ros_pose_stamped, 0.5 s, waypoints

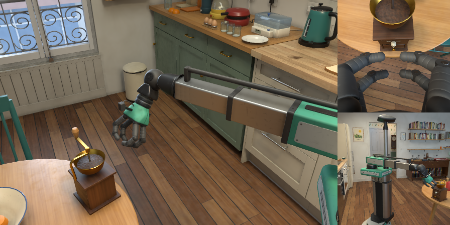R 154 825 898, -54 31 -78, 50 86 0, 23, tips 18 -21 129, 18 18 129, -18 18 129, -18 -18 129. Camera -544 415 1500, 81 28 -52, 31 -95 -2
pose: {position: {x: 0.1542, y: 0.8249, z: 0.8982}, orientation: {x: -0.247, y: -0.912, z: -0.085, w: 0.317}}
gripper: {position: 0.0229}
thumb: {thumb_x: 0.0183, thumb_y: -0.0212, thumb_z: 0.1294}
index: {index_x: 0.0184, index_y: 0.0178, index_z: 0.1292}
middle: {middle_x: -0.0184, middle_y: 0.0178, middle_z: 0.1294}
ring: {ring_x: -0.0184, ring_y: -0.0179, ring_z: 0.1293}

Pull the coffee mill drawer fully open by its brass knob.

pose: {position: {x: 0.1538, y: 0.8250, z: 0.7734}, orientation: {x: -0.247, y: -0.909, z: -0.087, w: 0.325}}
gripper: {position: 0.0259}
thumb: {thumb_x: 0.0183, thumb_y: -0.0213, thumb_z: 0.1303}
index: {index_x: 0.0184, index_y: 0.0208, index_z: 0.1301}
middle: {middle_x: -0.0184, middle_y: 0.0208, middle_z: 0.1302}
ring: {ring_x: -0.0184, ring_y: -0.0209, ring_z: 0.1301}
